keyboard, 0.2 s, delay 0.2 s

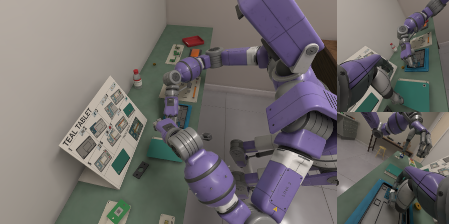R 21 704 591, 11 97 -22, -18 -20 -96, 4, tips 18 33 107, 18 58 108, 7 45 63, -10 43 56. L -14 591 437, -10 97 23, 44 25 -86, 83, tips 15 2 125, 21 -95 126, 4 -96 125, -12 -96 122. Base. Camera 714, -2 72 69, 100 2 0

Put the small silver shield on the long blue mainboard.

R> x4
